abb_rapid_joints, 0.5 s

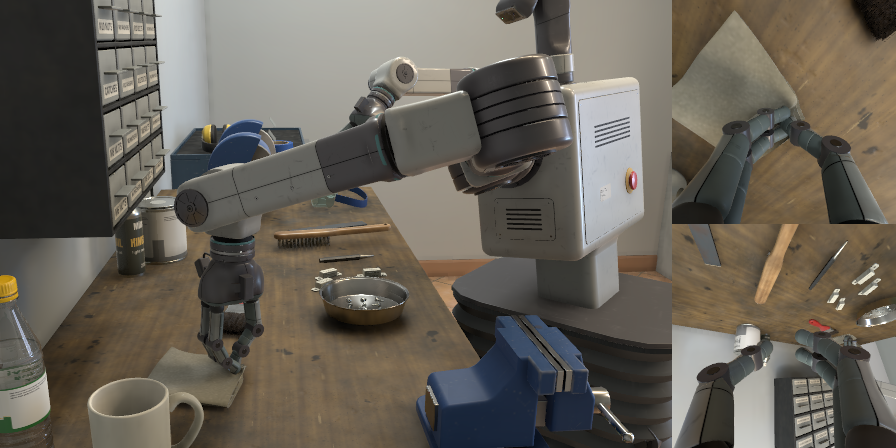R joints 110 39 -93 104 -67 49 70, 498 68 201, 12 69 -71, -98 17 0, 24, tips 0 -21 145, 12 20 147, -12 20 147. L joints 71 132 -83 113 -81 69 -119, 231 631 20, 1 5 -100, -17 -98 -5, 0, tips 0 4 145, 12 -1 147, -12 -1 146. Torso joints 220. Camera -420 1184 453, 62 -74 -27, -77 -64 1
T_ROB_R: MoveAbsJ [110.1,38.7,-92.5,104.1,-66.9,49.1,70.5], vmax, fine, tool0;
T_ROB_R: g_MoveTo 24.2;
T_ROB_R: Set_thumb [0.0,-21.0,145.4];
T_ROB_R: Set_index [11.5,20.3,146.5];
T_ROB_R: Set_middle [-11.5,20.3,146.5];
T_ROB_L: MoveAbsJ [71.4,132.0,-83.1,113.3,-81.0,68.6,-118.7], vmax, fine, tool0;
T_ROB_L: g_MoveTo 0.0;
T_ROB_L: Set_thumb [0.0,3.9,145.0];
T_ROB_L: Set_index [11.5,-1.4,146.7];
T_ROB_L: Set_middle [-11.5,-1.2,146.4];
Set_torso [219.5];

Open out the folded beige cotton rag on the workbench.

T_ROB_R: MoveAbsJ [110.2,38.9,-92.5,104.3,-66.9,49.1,70.5], vmax, fine, tool0;
T_ROB_R: g_MoveTo 24.4;
T_ROB_R: Set_thumb [0.0,-21.5,145.1];
T_ROB_R: Set_index [11.5,20.4,146.4];
T_ROB_R: Set_middle [-11.5,20.4,146.4];
T_ROB_L: MoveAbsJ [71.2,133.3,-80.5,114.0,-79.7,70.8,-118.7], vmax, fine, tool0;
T_ROB_L: Set_thumb [0.0,-5.1,141.0];
T_ROB_L: Set_index [11.5,6.9,143.0];
T_ROB_L: Set_middle [-11.5,5.5,143.9];
